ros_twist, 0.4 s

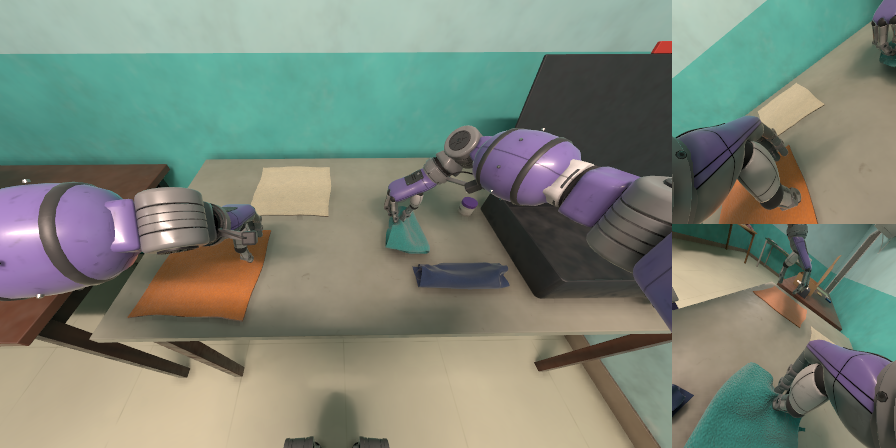R 571 -166 78, 0 1 -100, 0 100 1, 2, tips 16 35 125, 20 52 126, 2 51 127, -13 47 122. L 449 181 123, 1 0 -100, -100 0 -1, 50, tips 15 -15 124, 21 -79 125, 4 -79 125, -13 -80 122. Base. Head 0 49. Camera 162 0 518, 66 0 -75, 0 -100 0

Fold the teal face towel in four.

right_twist: {linear: {x: 0.000, y: 0.067, z: -0.048}, angular: {x: 0.00, y: 0.00, z: 0.00}}
right_gripper: {position: 0.000}
right_thumb: {thumb_x: 0.000, thumb_y: 0.000, thumb_z: 0.000}
right_index: {index_x: 0.000, index_y: 0.000, index_z: 0.000}
right_middle: {middle_x: 0.000, middle_y: 0.000, middle_z: 0.000}
right_ring: {ring_x: 0.000, ring_y: 0.000, ring_z: 0.000}
left_twist: {linear: {x: 0.000, y: 0.000, z: 0.000}, angular: {x: 0.00, y: 0.00, z: 0.00}}
left_gripper: {position: 0.050}
left_thumb: {thumb_x: 0.000, thumb_y: 0.000, thumb_z: 0.000}
left_index: {index_x: 0.000, index_y: 0.000, index_z: 0.000}
left_middle: {middle_x: 0.000, middle_y: 0.000, middle_z: 0.000}
left_ring: {ring_x: 0.000, ring_y: 0.000, ring_z: 0.000}
cmd_vel: {linear: {x: 0.000, y: 0.000}, angular: {z: 0.000}}
head: {pan: 0.00, tilt: 0.00}
